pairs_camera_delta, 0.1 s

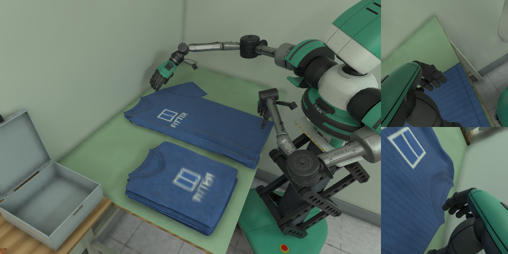R -157 -221 1390, -44 58 68, -46 51 -73, 73, tips 15 3 124, 21 90 126, 4 91 125, -12 91 122, -28 92 108. L 349 -28 1224, -7 77 64, -40 56 -72, 73, tips 15 -3 125, 21 -91 125, 4 -91 125, -12 -91 122, -27 -89 109. Base. Camera 792, 8 -77 -63

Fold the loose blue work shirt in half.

R: position x=+0 y=+0 z=-1 thumb thumb_x=+0 thumb_y=+1 thumb_z=+0 index index_x=+0 index_y=+0 index_z=+0 middle middle_x=+0 middle_y=+0 middle_z=+0 ring ring_x=+0 ring_y=+0 ring_z=+0 little little_x=+0 little_y=+0 little_z=+0 | L: position x=+0 y=+0 z=+0 grip=+1 thumb thumb_x=+0 thumb_y=+0 thumb_z=+0 index index_x=+0 index_y=+0 index_z=+1 middle middle_x=+0 middle_y=+0 middle_z=+0 ring ring_x=+0 ring_y=+0 ring_z=+0 little little_x=+0 little_y=-3 little_z=-1 | base forward=+0 left=+0 turn_left=+0.0
